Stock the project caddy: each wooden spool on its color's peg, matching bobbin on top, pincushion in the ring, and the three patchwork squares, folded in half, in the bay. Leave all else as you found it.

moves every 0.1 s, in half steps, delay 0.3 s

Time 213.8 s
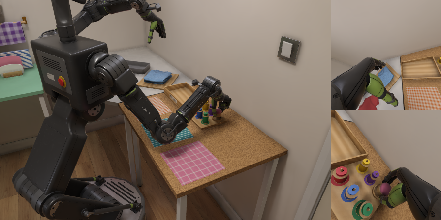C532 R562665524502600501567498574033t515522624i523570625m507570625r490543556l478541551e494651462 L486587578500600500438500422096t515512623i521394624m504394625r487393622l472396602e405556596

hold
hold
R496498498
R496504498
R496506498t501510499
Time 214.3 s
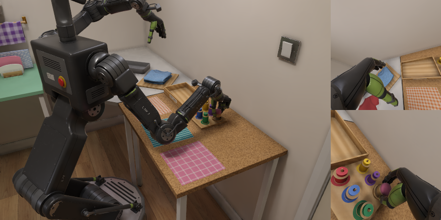C532 R562665524502600501567498574033t514521624i523570625m507570625r490543556l478541551e494651462 L486587578500600500438500422096t515512623i521394624m504394625r487393622l472396602e405556596

R496506498
R498504499
R498502499
R497502501
R497502501
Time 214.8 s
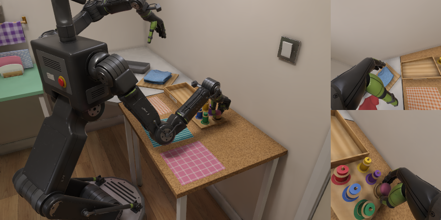C532 R562667523502600501567498574033t514521624i523570625m507570625r490543556l478541551e493651462 L486587578500600500438500422096t515512623i521394624m504394625r487393622l472396602e405556596

R496502498
R496502498
hold
R497500501
R497502501
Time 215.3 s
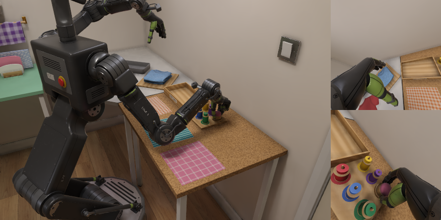C532 R562668523502600501567498574033t514521625i523570625m507570625r490543556l478541551e492652462 L486587578500600500438500422096t515512623i521394624m504394625r487393622l472396602e405556596

R498502499
R498502499
Rt502510498
R497500501
hold
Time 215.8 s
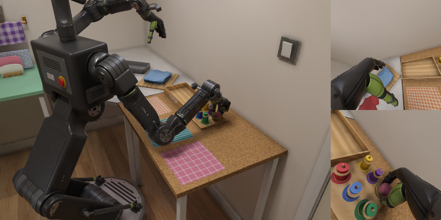C532 R562669523502600501567498574033t514521625i523570625m507570625r490543556l478541551e492652461 L486587578500600500438500422096t515512623i521394624m504394625r487393622l472396602e405556596

R496502498
hold
R498498499
hold
hold
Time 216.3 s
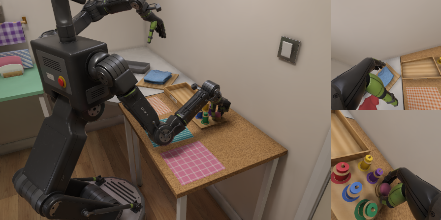C532 R562670523502600501567498574033t516521624i523570625m507569625r490543556l478541551e492652461 L486587578500600500438500422096t515512623i521394624m504394625r487393622l472396602e405556596

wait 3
Rt500507499i500498500m500496499
Rt500502500i500499500m500499500
Rt500499500i500501500m500501500
R496498500t500497500i500504500m500504500
Rt500495500i500506500m500507500
Rt500494500i500509500m500509500r500499502l501498503
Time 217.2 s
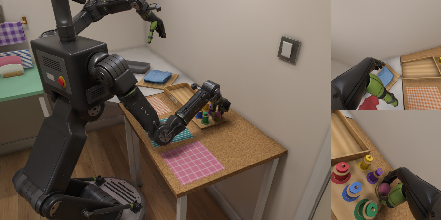C532 R562669523502600501567498574035t516520625i524570625m507570625r490543556l478541551e492652461 L486587578500600500438500422096t515512623i521394624m504394625r487393622l472396602e405556596

Rt500497499i500506500m500509500r500498506l501498505
Ri500503500m500505500r500498504l500499504
Rt500501500m500500501r500499506l500499502
Rr500499505l500500502
Rm500498500
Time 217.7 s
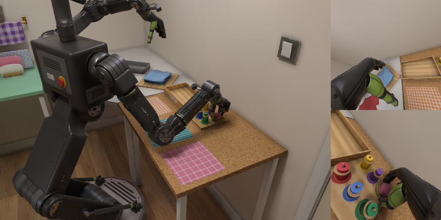C532 R562670523502600501567498574050t515515624i524578625m507581625r490541560l478539555e492652461 L486587578500600500438500422096t515512623i521394624m504394625r487393622l472396602e405556596

hold
R498494499r500500501l501500502
R498486499r500500501
R498478499
R498468499l500500502
R498460499
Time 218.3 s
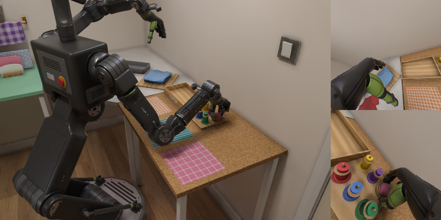C532 R562669523502600501567498574048t515515624i524579625m507578625r490540565l478539558e492652461 L486587578500600500438500422096t515512623i521394624m504394625r487393622l472396602e405556596

R498452499
R497446501
R497450501
R498458499
R498468499
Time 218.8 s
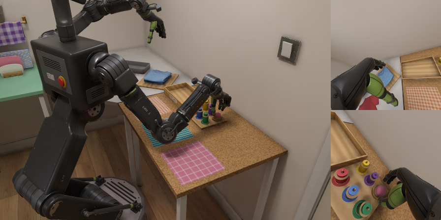C532 R562659523502600501567498574048t515515624i524579625m507578625r490540566l478539560e497649463 L486587578500600500438500422096t515512623i521394624m504394625r487393622l472396602e405556596

R497474501
hold
hold
hold
R498496499 B499497498
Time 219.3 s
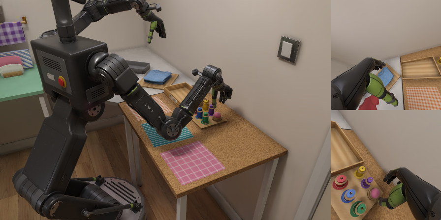C532 R562651523502600501567498574048t515515624i524579625m507578625r490540566l478539560e500646464 L486587578500600500438500422096t515512623i521394624m504394625r487393622l472396602e405556596

B496491492
B493482484
B489472476
B486464469
B483457462
